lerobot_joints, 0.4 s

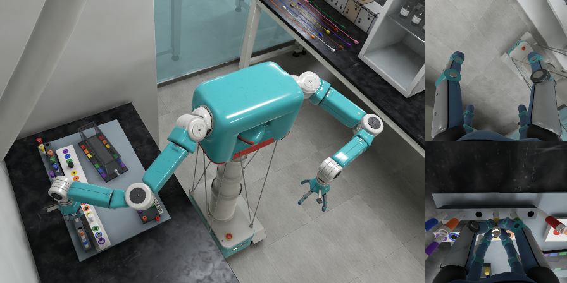R joints 37 57 134 72 114 90 -86, -13 -779 94, 0 1 -100, -71 71 1, 11, tips 0 -12 124, 12 0 124, 0 13 125, -12 0 124. L joints 68 44 -71 111 -103 88 -11, 394 144 152, 0 0 -100, 0 -100 0, 126, tips 0 73 123, 73 0 123, 0 -73 123, -73 0 123. Torso joints 501. Base. Camera 780 -725 1483, -50 37 -79, 49 86 9
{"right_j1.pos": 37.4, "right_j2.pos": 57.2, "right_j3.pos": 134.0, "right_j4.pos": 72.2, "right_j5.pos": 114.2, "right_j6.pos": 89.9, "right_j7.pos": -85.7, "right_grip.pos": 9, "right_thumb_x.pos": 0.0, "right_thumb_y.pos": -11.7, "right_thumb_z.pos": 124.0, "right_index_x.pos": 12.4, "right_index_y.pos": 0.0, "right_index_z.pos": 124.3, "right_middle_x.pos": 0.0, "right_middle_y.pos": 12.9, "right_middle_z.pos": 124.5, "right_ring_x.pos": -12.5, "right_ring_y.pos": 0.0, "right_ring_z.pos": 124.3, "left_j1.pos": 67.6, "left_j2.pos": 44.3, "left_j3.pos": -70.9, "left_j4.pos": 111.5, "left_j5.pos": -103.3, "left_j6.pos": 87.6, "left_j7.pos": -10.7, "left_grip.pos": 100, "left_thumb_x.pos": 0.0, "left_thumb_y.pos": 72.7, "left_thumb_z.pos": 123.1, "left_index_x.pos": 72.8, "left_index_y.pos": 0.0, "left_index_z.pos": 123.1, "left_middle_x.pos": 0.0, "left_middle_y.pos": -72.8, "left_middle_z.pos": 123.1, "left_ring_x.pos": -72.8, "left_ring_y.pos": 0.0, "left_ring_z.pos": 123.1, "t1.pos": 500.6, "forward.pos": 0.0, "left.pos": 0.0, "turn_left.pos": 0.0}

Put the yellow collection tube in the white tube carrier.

{"right_j1.pos": 39.2, "right_j2.pos": 58.2, "right_j3.pos": 131.8, "right_j4.pos": 74.2, "right_j5.pos": 112.9, "right_j6.pos": 92.0, "right_j7.pos": -86.8, "right_grip.pos": 0, "right_thumb_x.pos": 0.0, "right_thumb_y.pos": 2.5, "right_thumb_z.pos": 114.7, "right_index_x.pos": -8.2, "right_index_y.pos": 0.0, "right_index_z.pos": 110.8, "right_middle_x.pos": 0.0, "right_middle_y.pos": -8.8, "right_middle_z.pos": 111.0, "right_ring_x.pos": 8.2, "right_ring_y.pos": 0.0, "right_ring_z.pos": 110.8, "left_j1.pos": 67.5, "left_j2.pos": 44.3, "left_j3.pos": -70.9, "left_j4.pos": 111.5, "left_j5.pos": -103.3, "left_j6.pos": 87.6, "left_j7.pos": -10.7, "left_grip.pos": 100, "left_thumb_x.pos": 0.0, "left_thumb_y.pos": 72.7, "left_thumb_z.pos": 123.1, "left_index_x.pos": 72.8, "left_index_y.pos": 0.0, "left_index_z.pos": 123.1, "left_middle_x.pos": 0.0, "left_middle_y.pos": -72.8, "left_middle_z.pos": 123.1, "left_ring_x.pos": -72.8, "left_ring_y.pos": 0.0, "left_ring_z.pos": 123.1, "t1.pos": 500.6, "forward.pos": 0.0, "left.pos": 0.0, "turn_left.pos": 0.0}
